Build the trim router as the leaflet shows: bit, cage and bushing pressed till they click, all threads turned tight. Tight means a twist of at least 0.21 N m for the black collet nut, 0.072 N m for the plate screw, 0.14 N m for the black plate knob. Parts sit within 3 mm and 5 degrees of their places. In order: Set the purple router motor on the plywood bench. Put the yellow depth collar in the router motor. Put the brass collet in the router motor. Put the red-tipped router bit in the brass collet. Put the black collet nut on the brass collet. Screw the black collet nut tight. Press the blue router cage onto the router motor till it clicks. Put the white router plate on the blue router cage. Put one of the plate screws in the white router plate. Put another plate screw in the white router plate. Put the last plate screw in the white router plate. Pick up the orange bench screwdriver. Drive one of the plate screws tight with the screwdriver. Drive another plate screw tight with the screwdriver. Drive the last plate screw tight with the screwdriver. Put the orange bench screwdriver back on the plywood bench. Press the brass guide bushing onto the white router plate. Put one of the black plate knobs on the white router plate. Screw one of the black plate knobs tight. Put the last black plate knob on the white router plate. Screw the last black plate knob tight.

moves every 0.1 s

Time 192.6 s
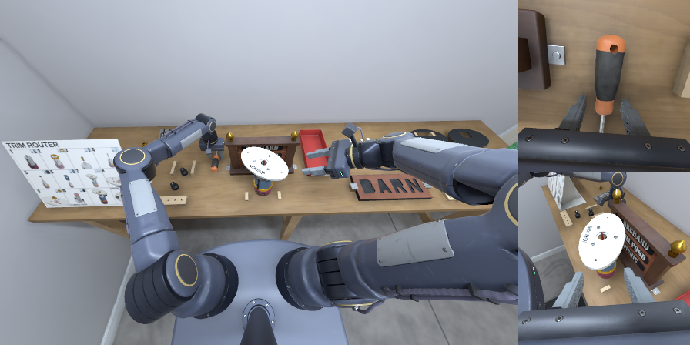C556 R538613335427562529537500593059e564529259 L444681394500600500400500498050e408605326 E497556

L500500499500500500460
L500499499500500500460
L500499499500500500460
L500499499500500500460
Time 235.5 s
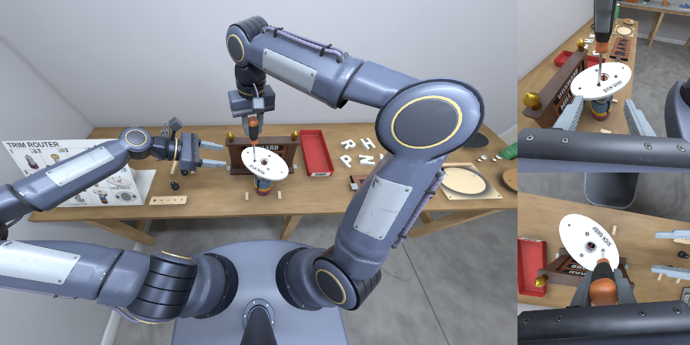C556 R496593350501600500402501478029e554537298 L471610341586547521523500403060e376571266 E497556

R500501500500515501500
hold
R500501499501502501500
hold
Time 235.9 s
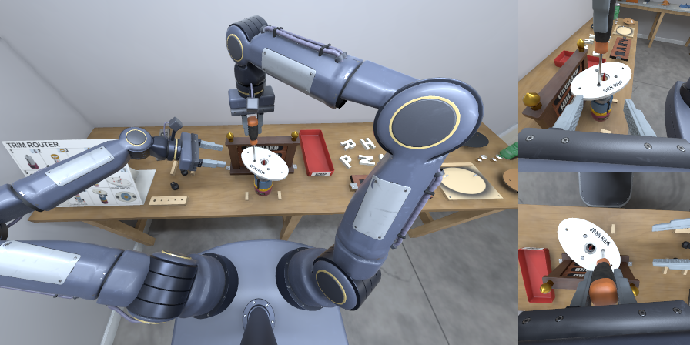C556 R495593350501600500401501484029e554537298 L471610341586547521523500403060e376571266 E497556

hold
R501493500500497501500
R501486499500490501500
R504487497501472501500
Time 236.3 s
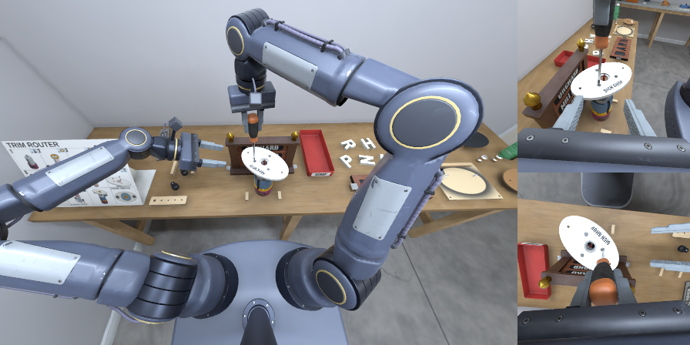C556 R495590350500600500403500474029e554537297 L471610341586547521523500403060e376571265 E497556

R508494494501455500500
R510499493500446500500e515503503
R510500493500445500500
R510500494500443499500
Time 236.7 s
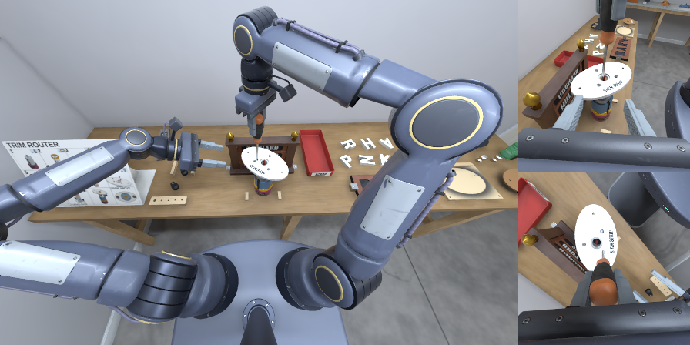C556 R499590348500600500449500414029e559538298 L471611341586547521523500403060e376571265 E497556

R509499493500445499500
R509499493500444500500
R510499493500444500500
R510500494501444500500
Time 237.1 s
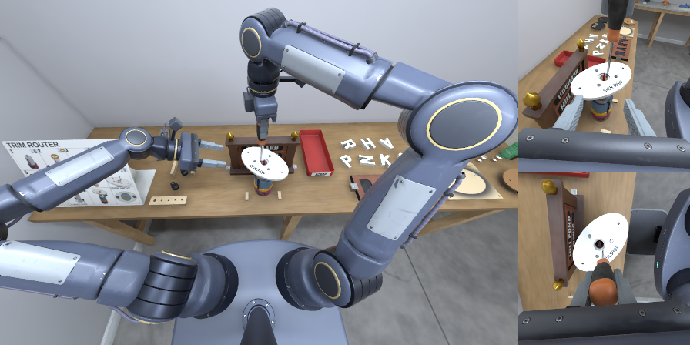C556 R503589345500600500528500404029e564539298 L471611341586547521523500403060e376571265 E497556

R509500494500445500500
R509500494500445500500e513505503
R509499493500445500500e513506503
R510499493500443500500e513505502
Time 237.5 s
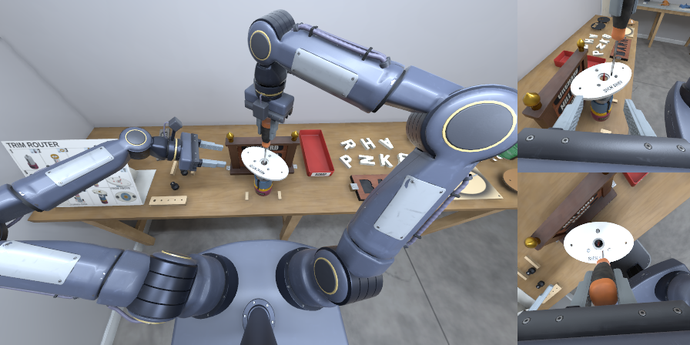C556 R506589343500600500589500453029e570540298 L471610341586547521523500403060e376571265 E497556

R510499493500444499500e512505502
R509500493500444500500
R508500494500448500500
R506500496500466500500
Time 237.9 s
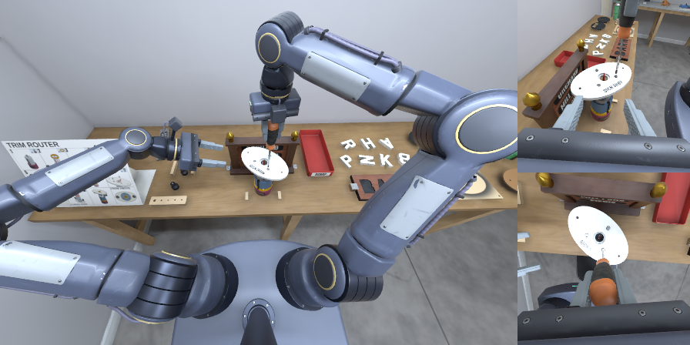C556 R509590341500600500596500527029e574542299 L471610341586547521523500403060e376571265 E497556

hold
R501499499500498500500
hold
hold
R500502498
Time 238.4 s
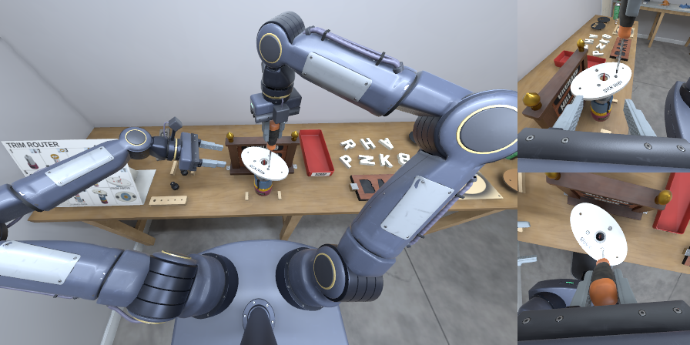C556 R510590341500600500595500532029e575543299 L471610341586547521523500403060e376571265 E497556

R499504498
R499506498
R500507499500503500500
R501505499500521500500
